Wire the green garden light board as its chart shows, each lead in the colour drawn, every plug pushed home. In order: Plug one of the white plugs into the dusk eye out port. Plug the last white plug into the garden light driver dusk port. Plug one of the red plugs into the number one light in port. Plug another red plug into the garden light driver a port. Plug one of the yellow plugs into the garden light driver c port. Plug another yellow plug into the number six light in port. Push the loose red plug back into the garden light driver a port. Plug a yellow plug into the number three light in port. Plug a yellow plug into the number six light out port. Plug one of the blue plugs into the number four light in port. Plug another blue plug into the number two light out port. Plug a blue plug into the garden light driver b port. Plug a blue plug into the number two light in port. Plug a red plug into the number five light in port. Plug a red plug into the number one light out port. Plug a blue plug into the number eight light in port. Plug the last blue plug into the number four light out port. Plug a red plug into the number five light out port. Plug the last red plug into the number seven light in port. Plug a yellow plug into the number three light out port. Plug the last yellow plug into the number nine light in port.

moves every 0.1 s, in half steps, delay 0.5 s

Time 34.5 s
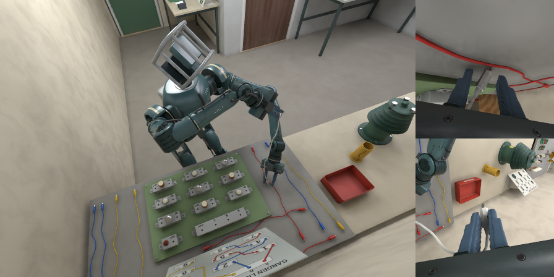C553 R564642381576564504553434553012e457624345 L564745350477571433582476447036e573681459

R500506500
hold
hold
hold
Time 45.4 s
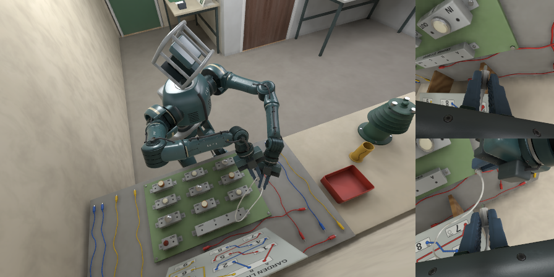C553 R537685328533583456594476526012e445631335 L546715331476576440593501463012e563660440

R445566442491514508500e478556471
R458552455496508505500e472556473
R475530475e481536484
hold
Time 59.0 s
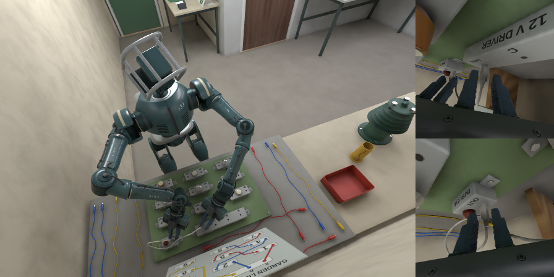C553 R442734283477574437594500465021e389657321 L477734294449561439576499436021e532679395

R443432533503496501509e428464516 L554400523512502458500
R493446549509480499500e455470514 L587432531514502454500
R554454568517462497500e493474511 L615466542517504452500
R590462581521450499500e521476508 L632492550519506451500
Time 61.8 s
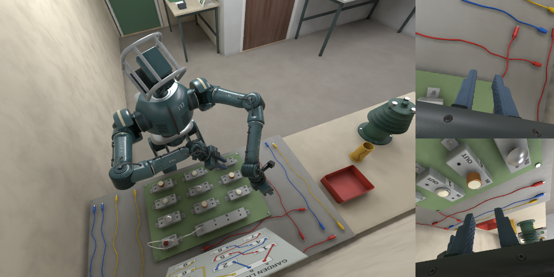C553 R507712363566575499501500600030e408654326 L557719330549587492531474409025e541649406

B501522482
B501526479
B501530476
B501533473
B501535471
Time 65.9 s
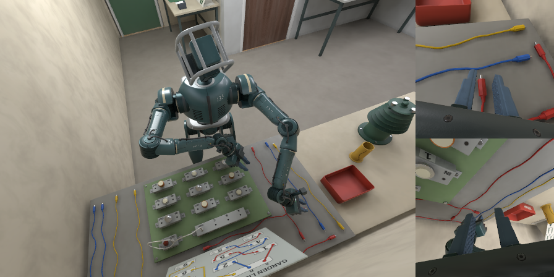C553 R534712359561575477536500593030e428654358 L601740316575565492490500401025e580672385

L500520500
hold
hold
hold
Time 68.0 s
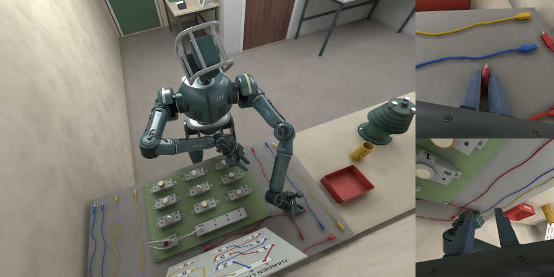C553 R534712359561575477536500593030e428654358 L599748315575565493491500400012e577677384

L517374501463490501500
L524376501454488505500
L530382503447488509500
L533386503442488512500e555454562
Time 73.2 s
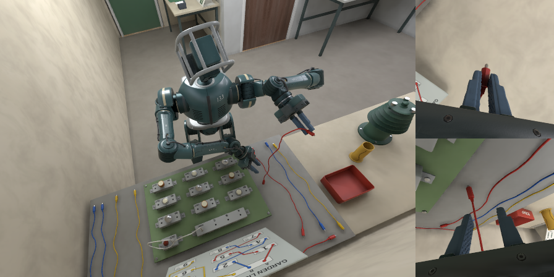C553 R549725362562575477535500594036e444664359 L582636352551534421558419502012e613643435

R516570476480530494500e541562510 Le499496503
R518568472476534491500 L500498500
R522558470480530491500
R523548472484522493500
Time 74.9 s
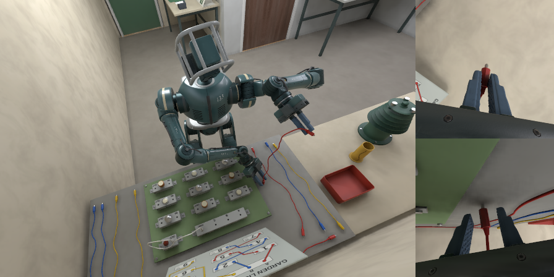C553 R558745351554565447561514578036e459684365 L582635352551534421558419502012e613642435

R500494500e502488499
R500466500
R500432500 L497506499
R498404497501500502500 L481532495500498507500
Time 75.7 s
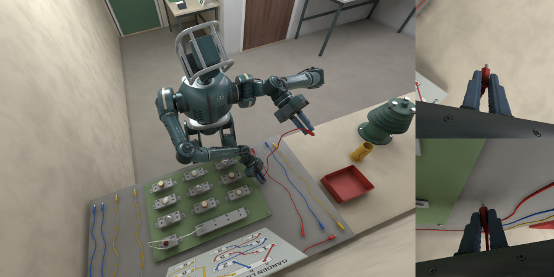C553 R558742351551569449560513579012e460679364 L582635352551534421558419502012e613642435

R428476413509492499500e411488482 L432608481501490539500
R424494411509492499500e414500487 L433608483502490541500
R423502409509494499500e425504492 L434610484501488544500
R423508409509494499500 L434608484502486546500
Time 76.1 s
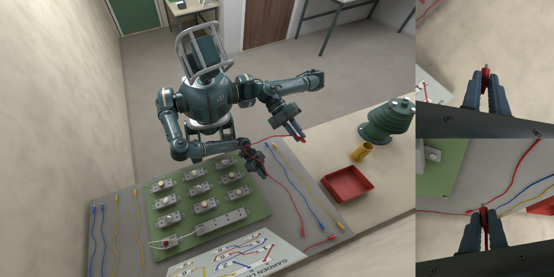C553 R555722348552570451559512580012e455667361 L575647350549538422565424504012e612643430

R425514412507494500500 L434606484504484545500
R435532425507494500500 L434606484505482542500
R451552443506496501500 L434606484504482540500
R474566469 L437608485504482537500e464554449
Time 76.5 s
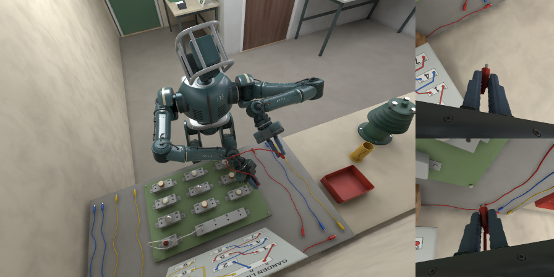C553 R543715334554573457555507583012e437663358 L563666347544549424580441509012e607644417

R491564489 L439610486505484535500e467556457
R500542500500500500500 L452606490506486529500e474558469
Re503504501 L465602493505488523500e481560477
L482588497502492515500e486552490
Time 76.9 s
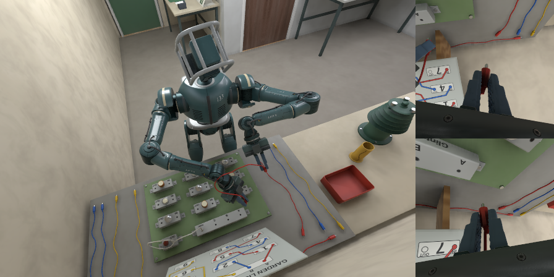C553 R526718314556575465552501586012e424667357 L547692343533564431594472519012e601653404

L493572500e496540498
L500544500e501524502
L500516500
hold
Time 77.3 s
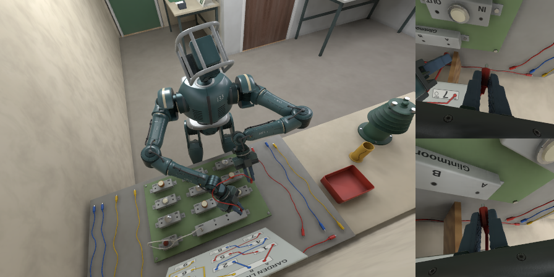C553 R522730310556576467551500586012e423674357 L536712340526572436595492529012e594665395

hold
hold
R500516493504498502500 L498512497499500503500
R500528488508498505500 L495524496
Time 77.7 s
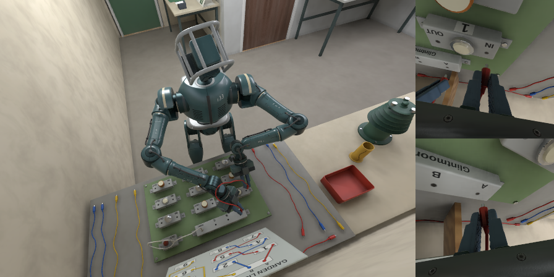C553 R522730310556576467551500586012e424673357 L533730339522575438594500534012e592674393

R499528491 L496524498
R500516496 L497516499498500501500
R498512501 L500510500
R498512501501502502500 L501512502503500501500
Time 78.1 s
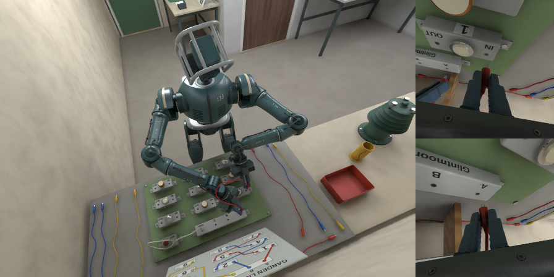C553 R522730310556576467551500586012e424673357 L533730339522575438594500534012e592674393

R498510501
R500510500501500502500
hold
hold
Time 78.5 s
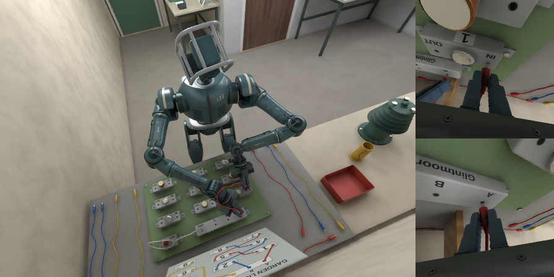C553 R522735308555578470550498587012e426676357 L532734339521575437594502534012e591677393

R500512500502500503500 L499512503504500502500
R498520501503500505500 L499518503
R498526501503500505500 L498522504506500501500
R497528502503500505500 L498526504508500502500
R497528502 L498526504
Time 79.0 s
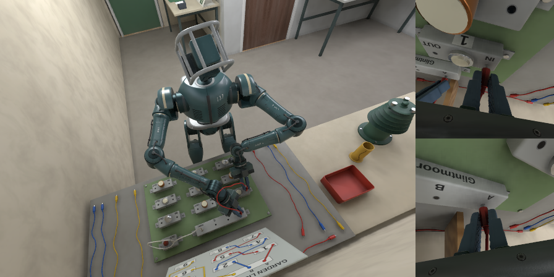C553 R522736308555578470551498586012e426676358 L532735339521575438594501534012e591677393

hold
hold
R500508500502500499500 L499506503501502502500
R502498499501500497500 L500496500497502499500e502490499
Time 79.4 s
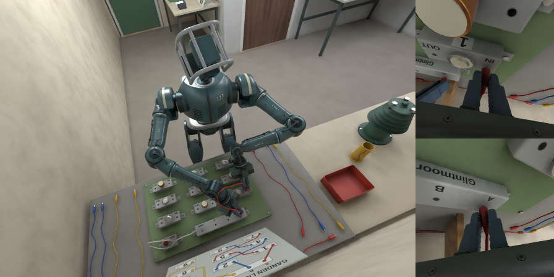C553 R522737308554579470551499586012e427677358 L532736339522575438594501535012e591678393

R502496499499500498500
L500494500
R502496499499500498500
hold
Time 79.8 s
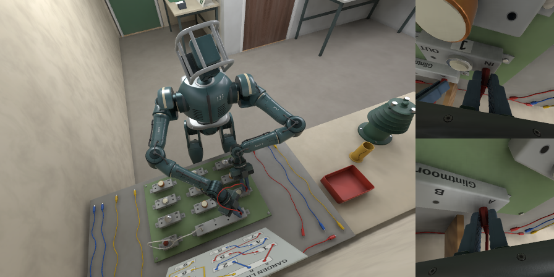C553 R522738308554579470551499586012e427677358 L532737339521576439594501535012e591679393

R502496499499500498510 L500494500497498499510
R502496499499500498509 L500494500497498499509
R500500500
hold
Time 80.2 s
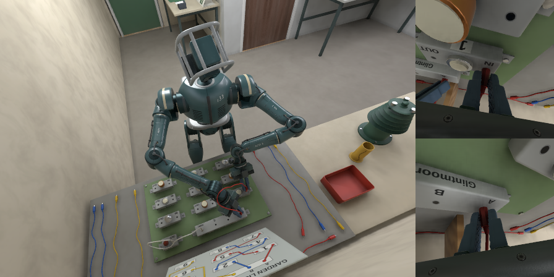C553 R522738308554578470551498586012e426678358 L532737339521576438594502534012e591678393

hold
L500502500
hold
hold
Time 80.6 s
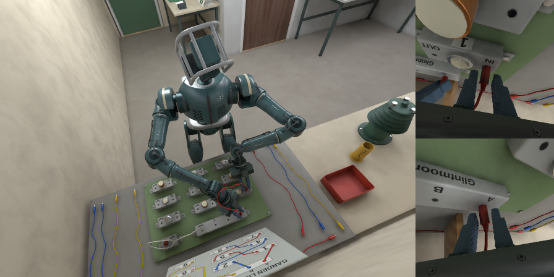C553 R522737308555578470550498586021e426677358 L532736339521575437594502535022e591677393

hold
R495490503 L499490506
R490480506 L496480512
R485472507e483476499 L494472518
R485466509 L494466518
R480434510 L495440519
R480400510500500500509 L492416521503500505509
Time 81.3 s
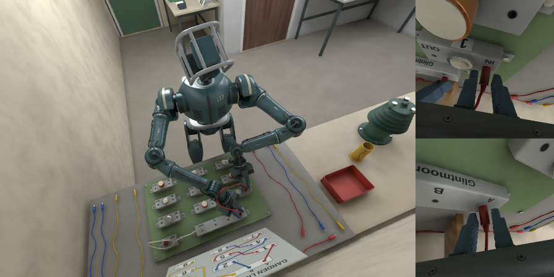C553 R522737308555578470550498586021e426678358 L532736339522575438594502535021e591678393

R482376509e473434505 L489416521512494528500
R484372505497500499500 L487436517525486553500
R473380484 L486450516535482565500e545490543
R453382454494502494500 L481454512538480566500
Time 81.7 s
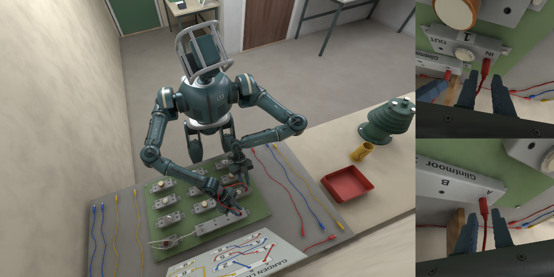C553 R519730310555578469551498586021e422673358 L531729342522575438594502535021e591675393

R418422435 L468454508542478561500
R403464426500502496500 L453460501544478555500
R394486465e427506522 L435456490533486538500
R395492520e401498538 L423450486517492520500
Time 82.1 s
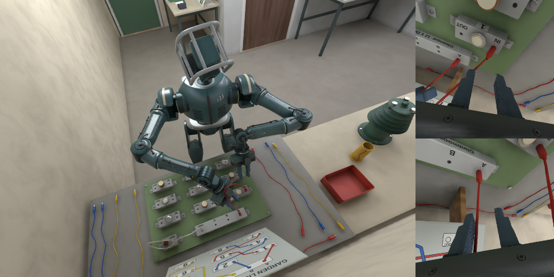C553 R516708311554578469550499586030e417662358 L529714346505585448589520542030e597670397

R418492572501500497500 L422450484506498506500
R447502596 L437458485
R470514592 L465476489500500500500
R479522569 L488492496
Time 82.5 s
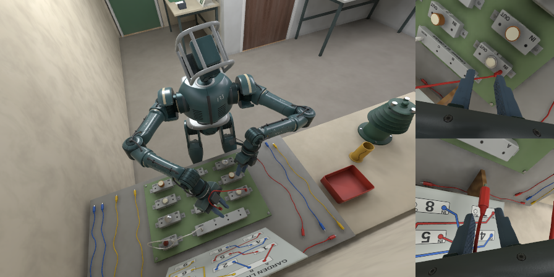C553 R500695299555576466552501586030e409659360 L521705347472592473568539563030e600670401

R489520540
hold
hold
hold
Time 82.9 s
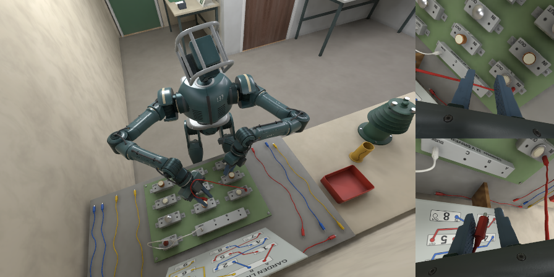C553 R485694314556575465552501586030e390658368 L507695344468592477565539566030e590666391

hold
B500499498
B502496492
B504490481
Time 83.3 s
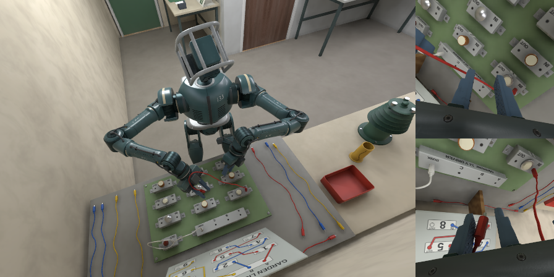C553 R483697321556576466552500586030e384659372 L506695344468592477565539566030e588665390

B506484469
B508478458
B509474449
B510470441
B511466434
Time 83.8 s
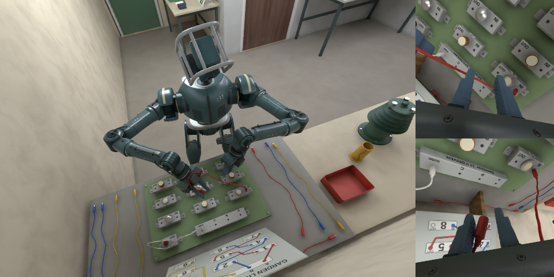C553 R482697321556576466552500585030e383659372 L505695344468592477565539565030e587665389

B512463429
B513462426
B513462424
B513462425
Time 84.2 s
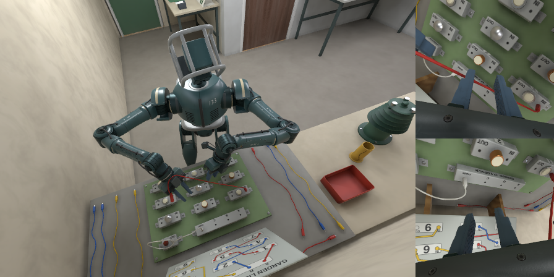C553 R459697317551576460562501579030e367659380 L484695338465592481572539557030e571665374

B512463428
B511466433
B510470440
B509473447
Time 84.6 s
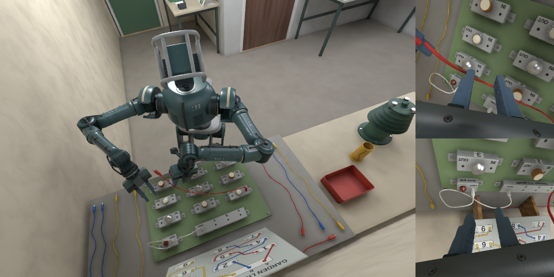C553 R417697319542576450576500565030e339659399 L446695333462592488582539542030e539665351

B508478456
B507483466
B504489478
B502495490
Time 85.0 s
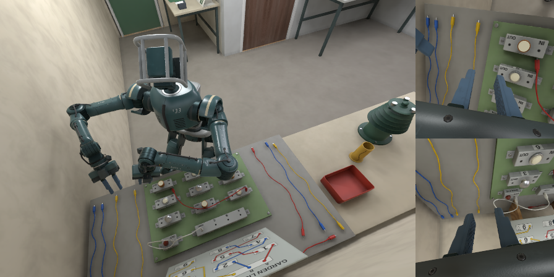C553 R375697329531576442588500548030e316660423 L406695337461592496589539524030e501665335

hold
hold
hold
hold
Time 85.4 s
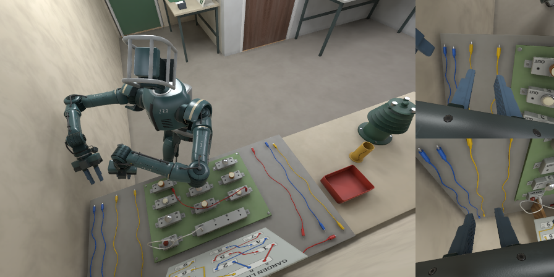C553 R349697340523576439594500535030e304660441 L382695344461592502592539512030e476665329

L496534498517496501500
L493568493534490502500
L494590490551484499500
L492590491562482497500
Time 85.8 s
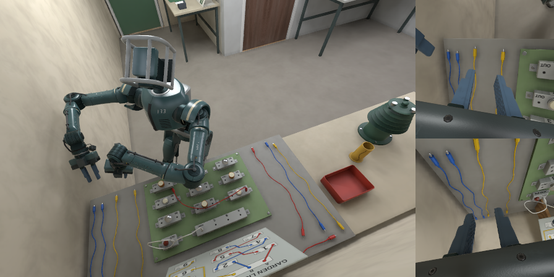C553 R347697341522576438594500534030e303660443 L380695344461592502592539510030e472665329

L491590494569482493500
L492590495569482490500
L495590496563486487500
L495590496554490488500
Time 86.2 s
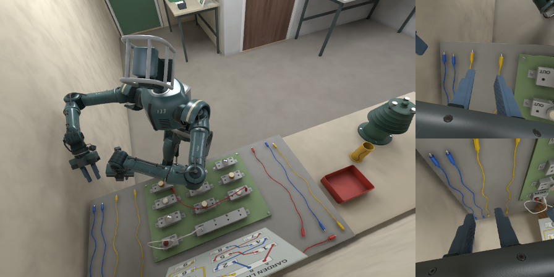C553 R347697341522576438594500534030e303660443 L379702344460591512591538518030e474671328

L496584498534494491500
L499574498516496495500
L500544500
L500516500e500500500
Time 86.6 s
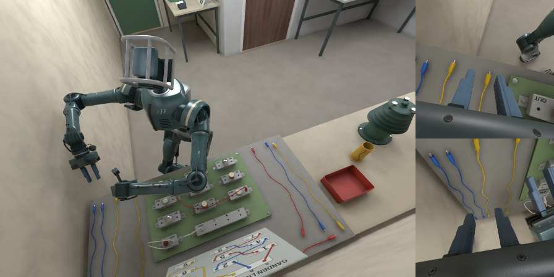C553 R347697341522576438594500534030e303659443 L377720342460579547588519543030e473687331

hold
hold
L493512507500504500500
L485524514500508500500
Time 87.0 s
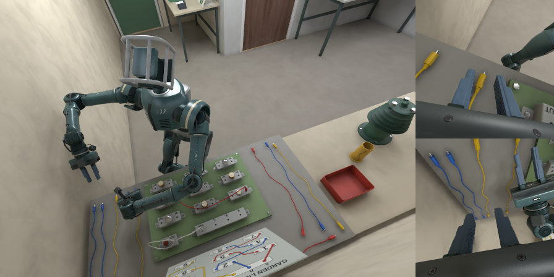C553 R347697341522576438594500534030e303659443 L377738342462565565586500550030e468698335

L487532513500508500500
L495530503
L500526500
L500518500
